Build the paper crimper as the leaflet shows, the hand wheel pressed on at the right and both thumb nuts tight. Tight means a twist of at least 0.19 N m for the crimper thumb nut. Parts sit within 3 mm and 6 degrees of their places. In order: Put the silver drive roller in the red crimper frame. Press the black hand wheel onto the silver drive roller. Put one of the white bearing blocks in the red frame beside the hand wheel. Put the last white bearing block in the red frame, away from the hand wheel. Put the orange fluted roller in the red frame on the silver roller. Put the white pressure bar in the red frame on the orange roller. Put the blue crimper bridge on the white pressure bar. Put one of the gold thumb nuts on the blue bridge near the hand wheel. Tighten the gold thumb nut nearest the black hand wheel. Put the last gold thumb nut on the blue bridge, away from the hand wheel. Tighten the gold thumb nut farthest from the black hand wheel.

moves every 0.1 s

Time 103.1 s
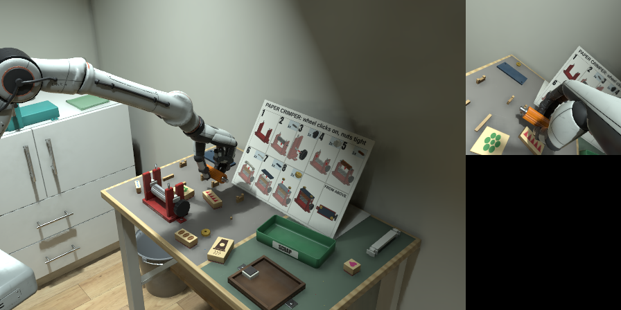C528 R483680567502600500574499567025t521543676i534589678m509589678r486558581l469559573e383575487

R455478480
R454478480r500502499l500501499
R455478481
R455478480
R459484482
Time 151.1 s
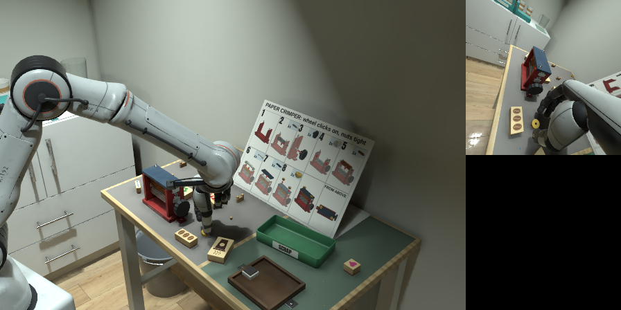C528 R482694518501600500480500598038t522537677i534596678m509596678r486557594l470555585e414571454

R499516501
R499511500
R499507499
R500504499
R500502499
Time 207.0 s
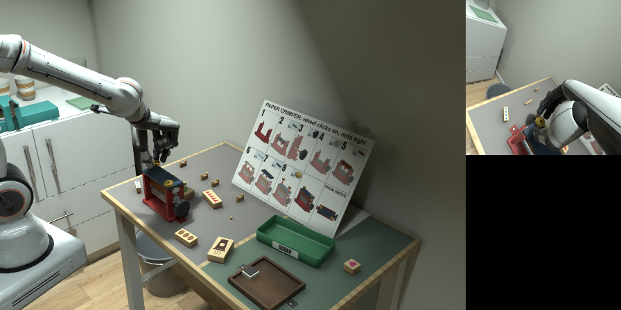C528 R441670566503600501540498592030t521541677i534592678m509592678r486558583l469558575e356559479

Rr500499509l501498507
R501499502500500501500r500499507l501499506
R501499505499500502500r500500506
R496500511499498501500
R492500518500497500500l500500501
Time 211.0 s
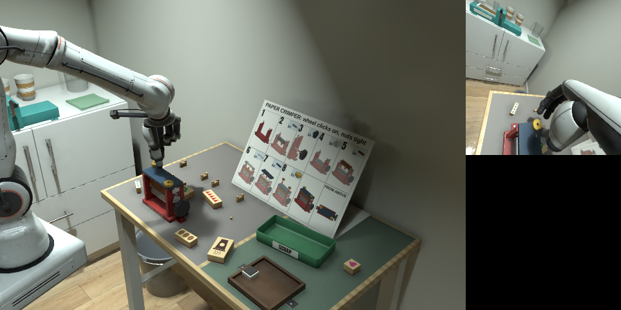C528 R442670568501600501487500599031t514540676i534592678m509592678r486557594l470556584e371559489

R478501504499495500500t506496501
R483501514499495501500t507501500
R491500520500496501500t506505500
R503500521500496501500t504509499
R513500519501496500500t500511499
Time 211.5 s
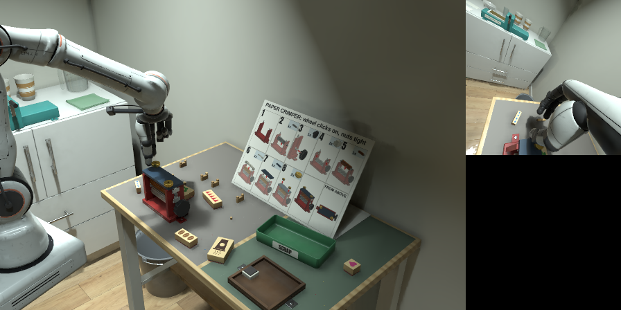C528 R435670575501600499479501598036t527535678i534592678m509592678r486557594l470556584e372559490

R521500508501496500500t496509498
R523500495501496500500t491506499
R516500484501496500500t493500499
R509500478500495499500t493494501
R497499476500495500500t496489502
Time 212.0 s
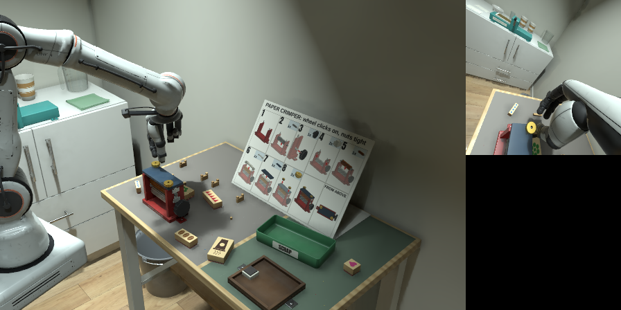C528 R444670571501600500471500596021t517550674i534592678m509592678r486557594l470556584e378560494

R489501478500496500500t500488503
R491502484499496500500t503489503
R496502491499496501500t506493502
Rt504499500
Rt502503499
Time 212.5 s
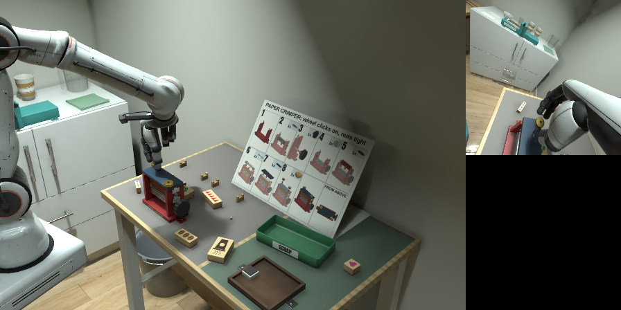C528 R441670566501600501465500594033t521538677i534592678m509592678r486557594l470556584e376560491

R500500499499500500500
Rt500502500
R502499500t500497500i500504500m500504500
R511499505
R518500511
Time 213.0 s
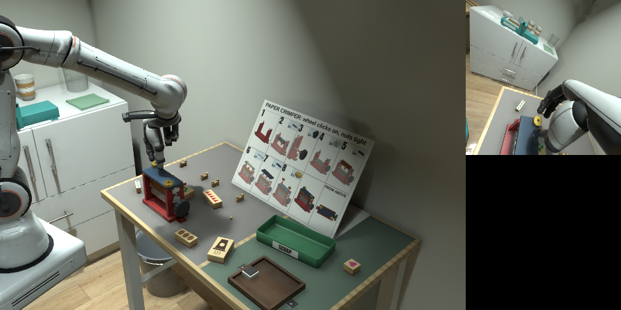C528 R444670567501600500465500594037t521537676i534596678m509596678r486557594l470556584e378560493

R508500517500499500500
R493500517500497500500
R487499505500496499500
R489499492501497499500
R486499488501497500500
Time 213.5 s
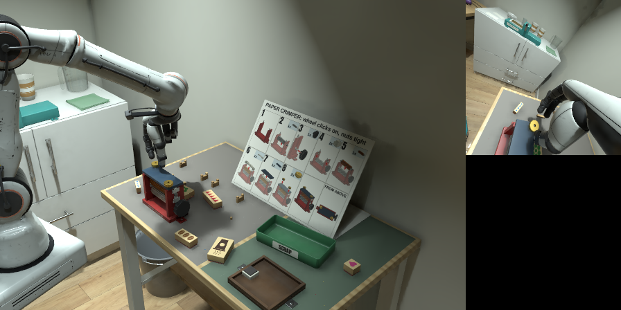C528 R442670570501600500460501592040t518535676i534596678m509596678r486557594l470556584e380560494

R483500490500497501500t504502500
R481500496500497501500t506504500
R481500500500496501500t506506500
R489499492500496501500t504508499
R503500484500497501500t501507499
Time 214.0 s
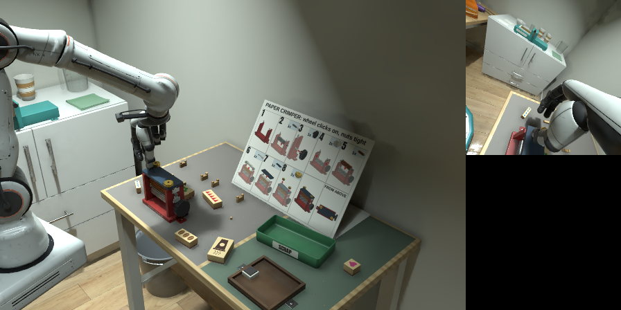C528 R435670566501600500454501589037t524538677i534596678m509596678r486557594l470556584e375560492

R524500496500497500500t499501500
R537500515500496500500t498498500
R521501522499496501500t498498500
R496500518499497500500
R486499504500497499500
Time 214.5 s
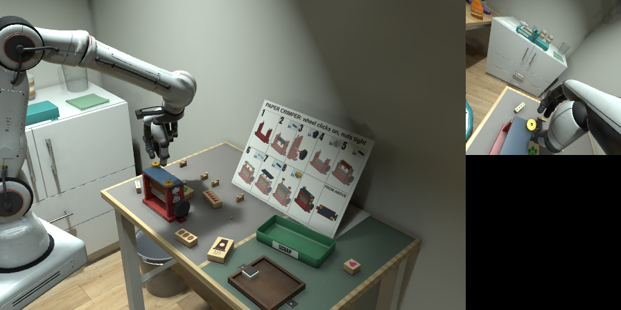C528 R443670573501600499448501585039t520536677i534596678m509596678r486557594l470556584e385562498

R489498490501496499500
R489499485501497500500
R484500487500497501500t505501500
R481500493500497501500t506503500
R482500497500497501500t506505500
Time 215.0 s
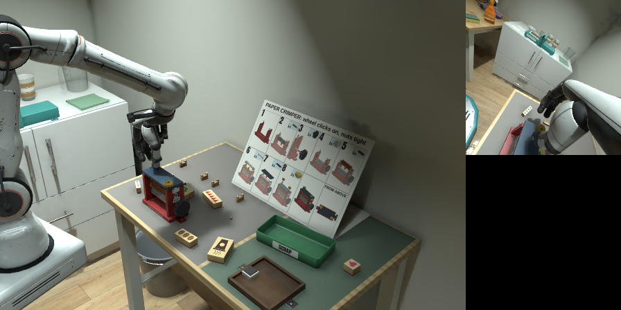C528 R436670567501600500442501582043t522532677i534596678m509596678r486557594l470556584e380561495

R491500491500497501500t504507499
R504500485500496501500t501507499
R524499500500496500500t499501500
R534500520500497500500t498499500
R517501525499497501500t498498500
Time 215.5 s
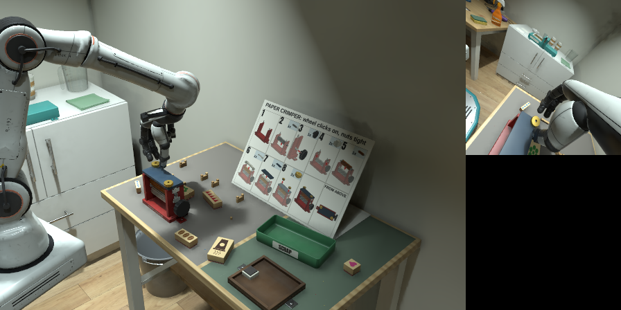C528 R444670570501600500437501578037t522538676i534596678m509596678r486557594l470556584e387562498

R493500517499496500500
R485498502500496499500
R490498488501497499500
R491499483501497500500
R487500485500497501500
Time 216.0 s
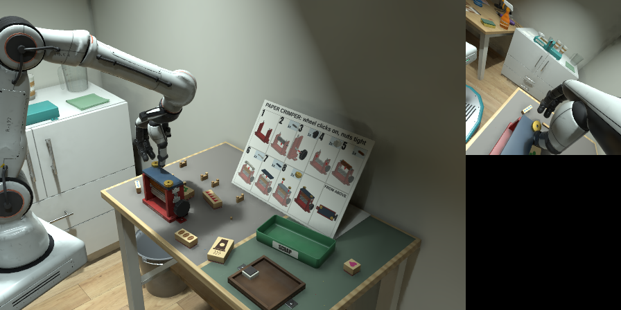C528 R440670569502600500432501573041t518534676i534596678m509596678r486557594l470556584e386562498

R483500491500497501500t505504500
R483500494500497501500t506506500
R492500489500497501500t505508500
R505500484500496501500t501503499i500498500m500498500
R516500494500497501500t499503499i500499500
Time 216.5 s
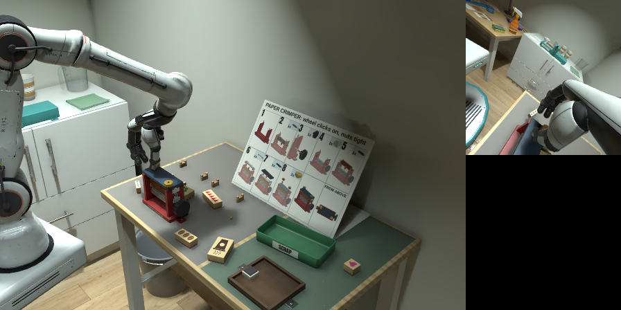C528 R436670563501600500427501569036t524538677i534596678m509596678r486557594l470556584e383561496

R520501508499497501500t499509498i499495500m500495499r500500497l500500497
R513501509t498500500i499500500m500499500r499500500l501500500
R504500503t499506499i499496499m500496499r500500498l501500499
Rt499496501i501501500m500502500r500500502l500500502
Rm500502501
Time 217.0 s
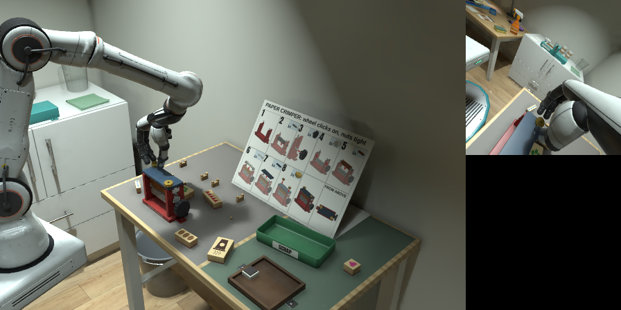C528 R441670566500600499425501567029t521542676i533593677m509593677r486557593l470555584e389563500

R500500499t500498501i501500501m500500501
Rt500502500i499500500m500499500
Rt501513497i499495499m500494498r500500497l501500498
R500500499t500502500i500499500m500499500r500499500l501500500
Rt501508498i500495499m500496499r500500498l501500498
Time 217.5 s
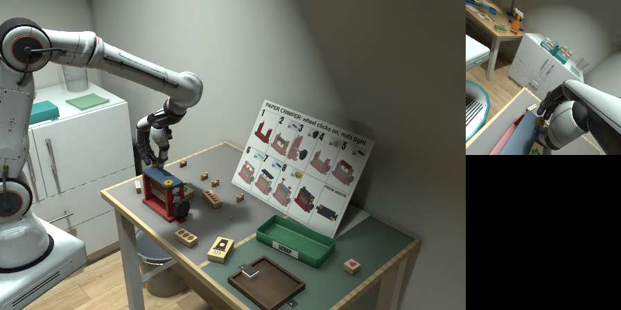C528 R441671565500600499425501567023t522546675i533590677m509590677r486557592l470555583e389563499

R499500500t501517495i499492498m500492497r500500496l500501497
Rt503529489i498486495m499487494l501500496
Rt503529489i498488496m499488495r500500496l501501496
R499499500500501500500t503529489i498487496m499487495r500500496l501501497
R499499501501507500500r500501496l500501497
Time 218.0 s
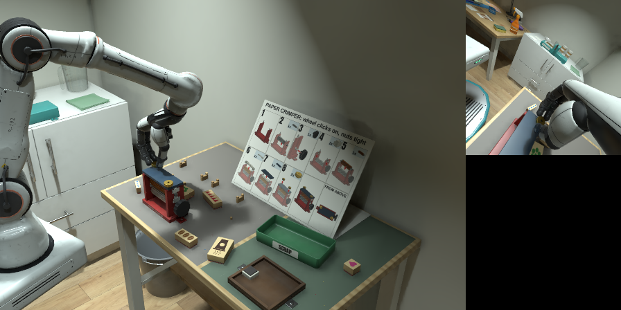C528 R442671565500600499427501568016t522549675i533587677m508587676r486557586l470557578e389563499

R499500501501514500500t502529489i498486496m500486495r499501496l500501497
R499500500500518500500m500487495r499501496l500501497
R499500500500519500500t503530489r499501496l500501497
R499500500501519499500
R499500501501518499500r500502498l500501498
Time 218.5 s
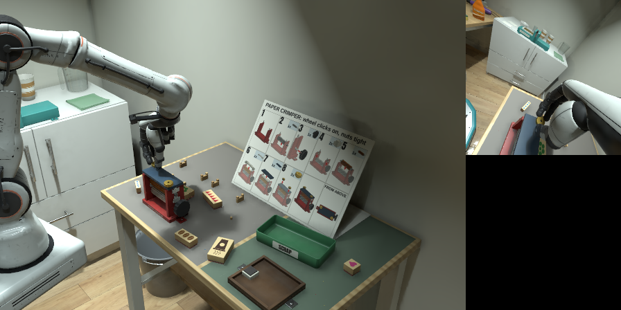C528 R441671565500600499450501587015t520549675i533585677m508586676r486558581l469558574e381561494

R499500501501518499500
R500500501501518500500
R500501501500518500500t507530489r499502499
R500501501500518499500
R500501501501519499500
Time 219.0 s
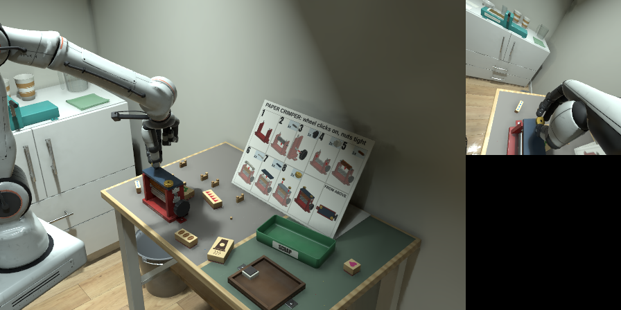C528 R441670565500600499485501599014t519550675i533585677m508586676r485561580l469559573e372559489

R500501501501519499500
R500501501501518499500
R500501501500517499500
R500504501500511499500t507522492i498491497m500490496
R500505500t504519493i499492498m500488496
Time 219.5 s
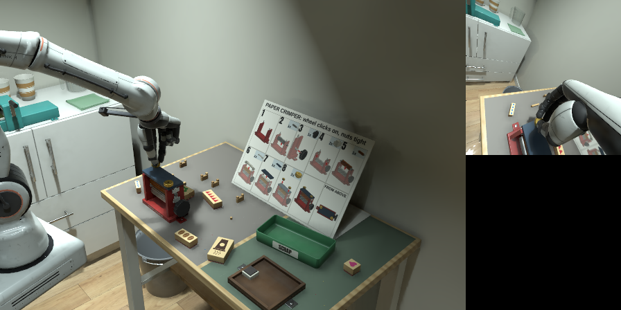C528 R441669566501600500512500599002t520558673i532580675m509584676r485561580l469559573e364559485

hold
R500505500500500500500t504521491i498492497m499488494
Rt504521492m499488494
Rt503513495i499497498m499493496r500499502l501499502
Rt502497500i501505501m500502499r500498505l501498505
Rt501485503i501511503m500507501r501495510l502496508
Rt501483504i501512503m501509502r500498511l501497509
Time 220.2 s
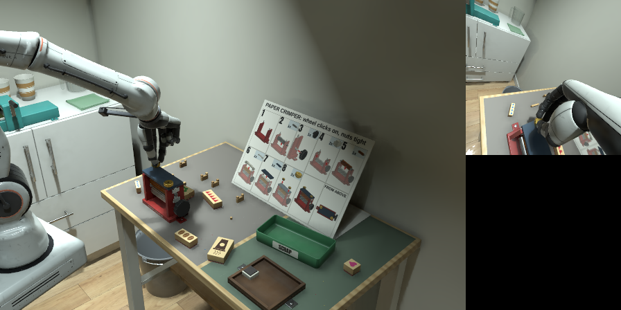C528 R441669566501600500512500599005t521557673i533582676m509585676r486558586l469557578e363559484

Rt501480505i501512503
Rt501479505i501504501m500502501r500500503
Rt501478505i501500500r500500502l500500502
Rt501477505i500498500r500500501
Rt501476505
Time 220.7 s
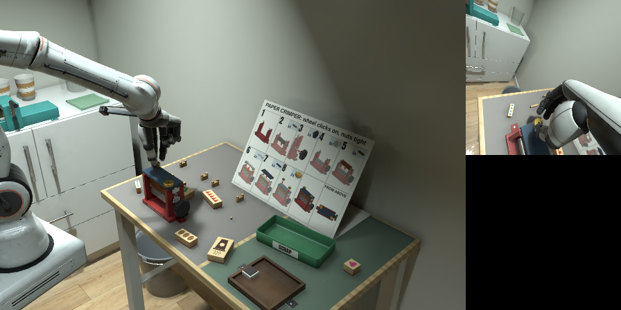C528 R442669566501600500512500599021t522549675i534592678m509591678r486557593l469555584e364559485

Rt500491502i499499500
R499501499t499504499
Rt499512499i500495500m500497500
R500502499t499515498i500494500m500495500
Ri500493500m500495500
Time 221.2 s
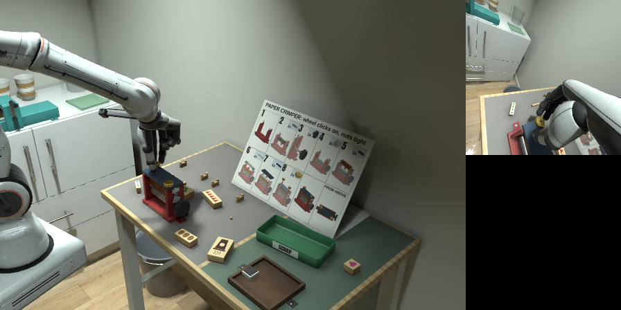C528 R441670565501600499512500599030t521538678i534589679m509590678r486557594l469555585e364559485

Rt500509499i500498500m500494500
Rt500506499i500499499m500494499
Rt501507498i499494498m500497498l501501499
Rt502520494i498486496m500492496r500500496l501501497
Rt503532488i497481494m499486493l501501496
R499501500500501500500t504535486i496480493m499484492r500500496l501501496
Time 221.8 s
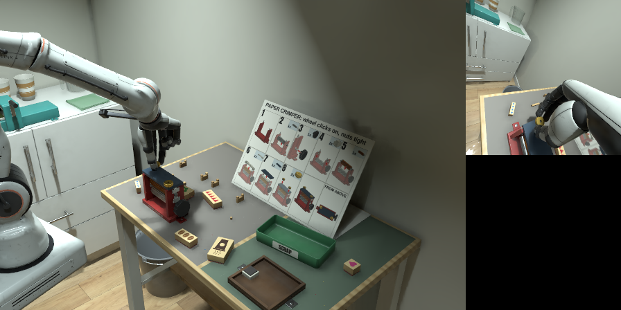C528 R441671566501600500512500599017t521546677i534585678m509585678r486557592l470556583e364559485

R500500500500508500500t505535486i496480493m499483492r500500496l501501496
R500500500500515500500r500500496
R500500500500518499500r500501496l500501497
R500500499500518499500t507532488i496483493m499484493r500501496l500501497
R500500499500518499500t508526491i496486495m499487495r500501496l500501497
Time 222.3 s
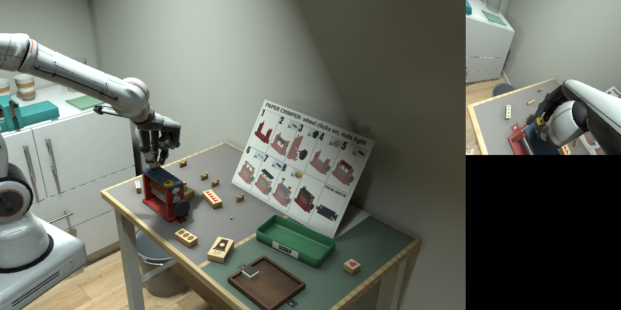C528 R441671566500600499536500593015t517548676i535583678m509585678r486558585l470558577e358559481

R500500499500518499500t509524492m499488495r500501496l500501497
R500500500500517499500r500501497l500501497
R500501500500517500500r499501497
R500501500500516500500
R500500500500515499500t511528490i496484494m500487494r499502499
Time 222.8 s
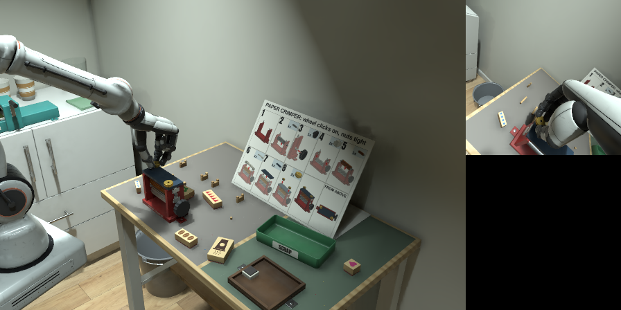C528 R441671566500600500561500579014t517548676i535583678m508584678r486559580l469559573e354559476

R500500499500515499500t510531488i496483493m500485493
R501500499500515500500t511535487i496481493m500483492r500502499
R501500499499515500500m499482492
R501500499499516500500t513534487
R501500499500518500500
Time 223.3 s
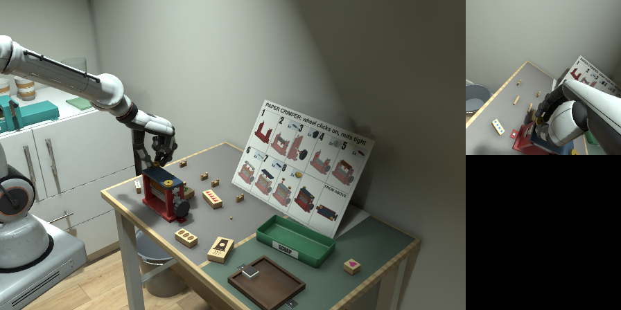C528 R441670566500600500582500557014t517548676i535582678m509585678r486561579l469559573e354560474

R501500499500513500500
hold
Rt514534486
hold
Rt512530489i495484494m499484493
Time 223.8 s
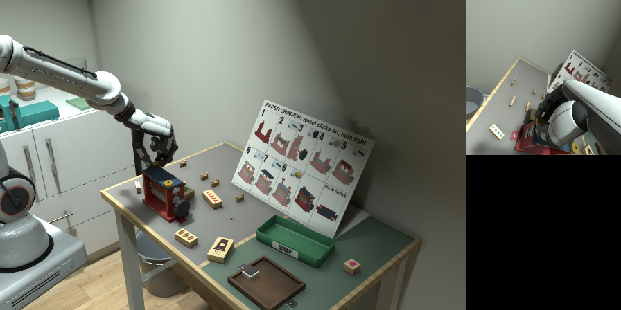C528 R441670566500600500588500548014t518548676i535582678m508585678r486561579l469559572e355560474

Rt505513497i498493498m500493498
Rt500499500i501500500m501500500
Rt500499500i500501500m500501500
Rt500499500i500502500m500502500
Rt500499500i499502500m499502500
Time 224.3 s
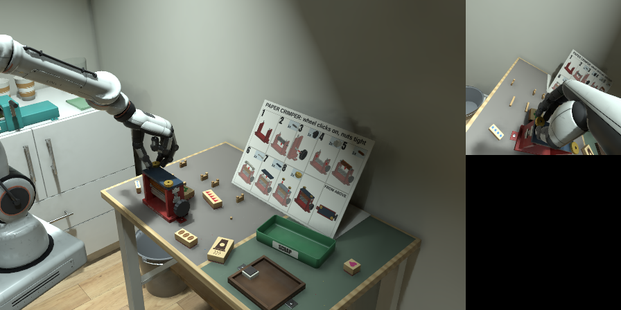C528 R441670566500600500588500548019t517546676i536584679m508587678r486561579l469559572e355560474

Rt501496499i500504499m500504499r500500501l500500501
Rt503494500i499508499m500504499r500499502l500500504
Rt504495500i499508499r500497509l500499505
Rt503499501i499504500r500498506l501497508
Ri499500500r500496506
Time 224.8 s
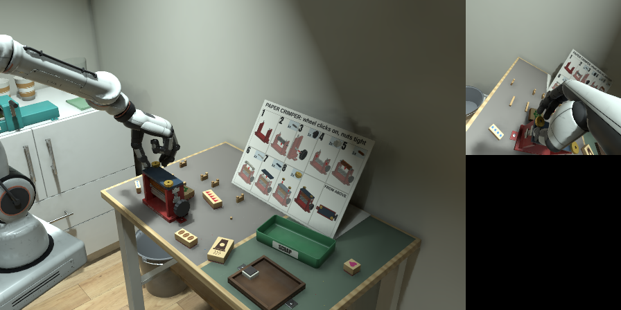C528 R441670566500600500588500548031t520540676i534593678m508591677r486558587l469558578e355560474

R500498500i499498500r500498505l501499503
R500497500t501502500l501500502
R500497500500496499500t501501500l501500502
R500499500500492500500r500501502
R500500499500488500500r500501502l500499502
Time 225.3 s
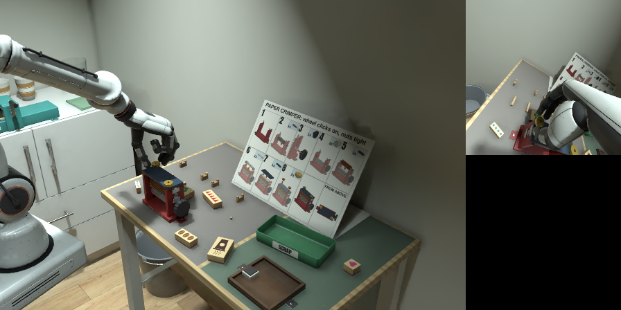C528 R441670566501600499584500555028t522542677i533591678m508591677r486556592l470556583e355560474

R501499499500485500500r500501502
R500499499500485500500
R501499500501485500500
R500500500501485501500
R501499499501485501500
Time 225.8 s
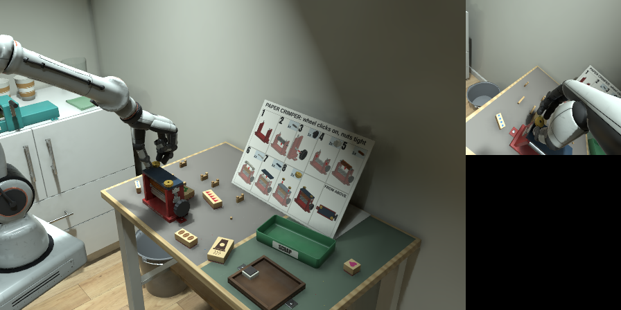C528 R441670566501600499564500576028t522542677i533591678m508591677r486557594l469555585e354560475

R500499499500485500500
R500500500500484500500
R500500500501483501500
R501499500501482501500
R500499499500482501500
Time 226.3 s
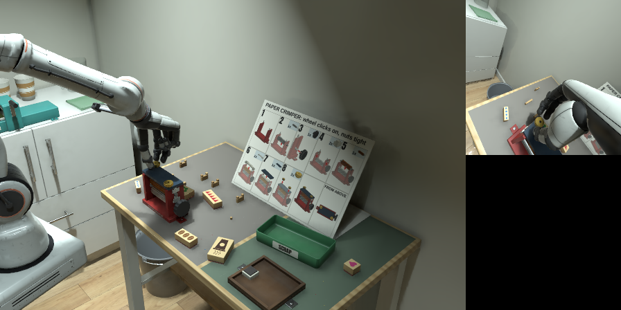C528 R441670566501600499537500593028t522542677i533591678m508591677r486557594l469555585e357559480

R500500499500481500500
R500501499500481500500
R501500500500481501500
R500500500500481501500
R501500499500482501500
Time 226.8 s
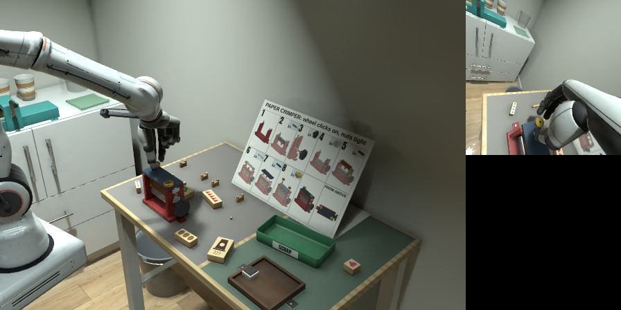C528 R441670566502600500505500600028t522542677i533591678m508591677r486557594l469555585e365559485

R500500499500482501500
R500500499500483501500
R500501499499486501500
R500501499499491501500
R500502500
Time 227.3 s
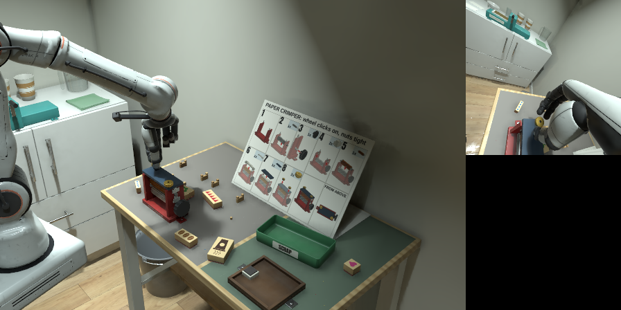C528 R441670566501600499477501597028t522542677i533591678m508591677r486557594l469555585e373559490

R500503499
hold
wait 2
R499500500t500505500i500496500m501496500
hold
Rt500505500i500496500m500496500
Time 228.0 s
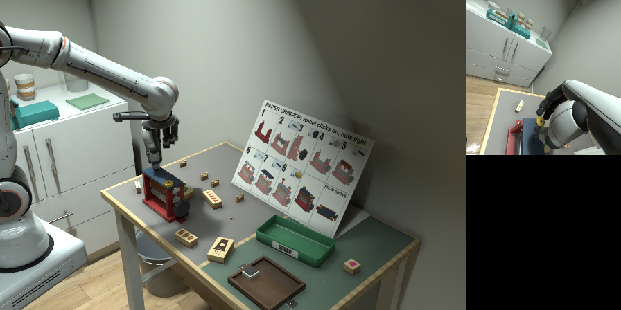C528 R441671565501600499477501597022t522545677i533588678m509588678r486557594l469555585e373559490

Rt499500500i500496501m500496501
Ri500496500m500496500
Rt500502500i500500499m500500499
Rt501516496i499495498m499495497r500500498l501501498
Rt503529490i498489496m499489495r500500496l501501496
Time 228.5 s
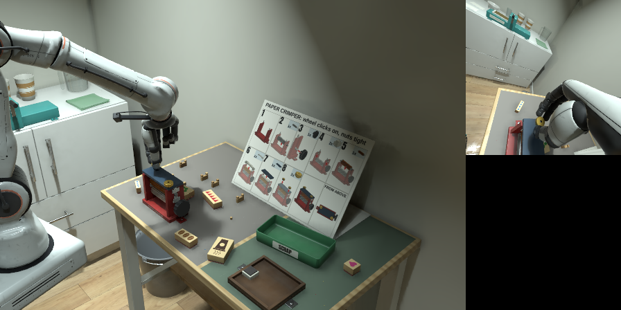C528 R441671566501600499477501597020t521545677i534586678m509587678r486557594l469555585e373559490

Rt504537485i497484494m499484493r500500496
Rt504535486i497484494r500500496l501501496
R500500501501504500500i497484494m499484493r500500496l501501497
R500500501501511500500r500500496l501501497
R500500501500517500500r500501496l500501497
